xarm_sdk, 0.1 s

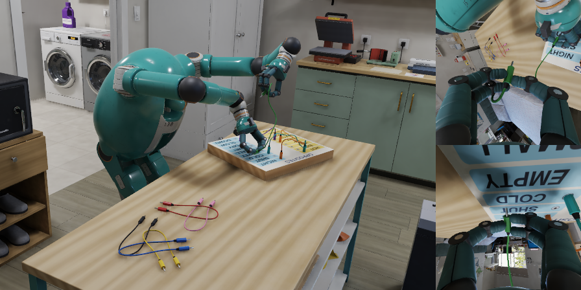R 568 -45 75, 60 -24 -76, 36 93 -1, 5, tips 0 -12 130, 12 10 131, -12 10 130. L 578 -36 315, -7 -74 -67, 31 62 -72, 2, tips 0 12 130, 12 -10 131, -12 -5 129. Base. Camera 1202 -1532 705, -45 82 -35, 87 50 6
right.set_servo_cartesian([568.2, -45.0, 75.4, -179.4, 40.4, 159.5])
right.set_gripper_position(36)
right.move_thumb(0.0, -12.5, 130.3)
right.move_index(11.5, 9.8, 130.9)
right.move_middle(-11.5, 10.0, 130.4)
left.set_servo_cartesian([578.1, -35.6, 315.4, -133.2, 10.7, 164.7])
left.set_gripper_position(14)
left.move_thumb(0.0, 11.9, 129.6)
left.move_index(11.5, -10.0, 131.1)
left.move_middle(-11.5, -4.7, 129.2)
base.move(0.0, 0.0, 0.0)

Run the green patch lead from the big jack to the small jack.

right.set_servo_cartesian([568.4, -44.8, 64.6, -179.5, 40.3, 159.8])
right.set_gripper_position(0)
right.move_thumb(0.0, 3.5, 118.2)
right.move_index(11.5, -3.1, 123.7)
right.move_middle(-11.5, -2.9, 122.5)
left.set_servo_cartesian([577.8, -35.4, 315.7, -133.2, 10.7, 164.7])
left.set_gripper_position(0)
left.move_thumb(0.0, 7.4, 127.1)
left.move_index(11.5, -3.3, 127.2)
left.move_middle(-11.5, -4.5, 128.8)
base.move(-0.1, 0.0, 0.0)
